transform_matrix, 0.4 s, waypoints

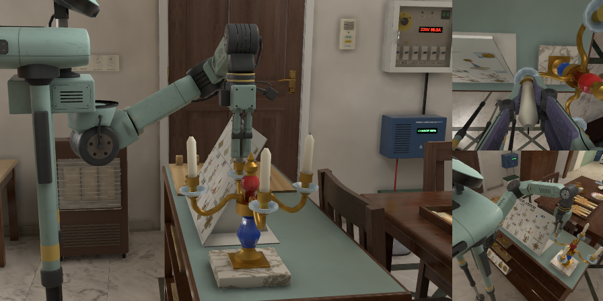R 533 -315 250, 0 -3 -100, -9 -100 3, 17. Base. Camera 151 -1523 515, 27 94 -21, 96 -27 2
matrix: 0.996 -0.090 -0.002 0.533 -0.090 -0.996 -0.030 -0.315 0.001 0.030 -1.000 0.250; gripper: 0.017
base: 0.000 0.000 0.000

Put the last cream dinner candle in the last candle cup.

matrix: 0.996 -0.090 -0.002 0.533 -0.090 -0.996 -0.030 -0.315 0.000 0.030 -1.000 0.248; gripper: 0.011
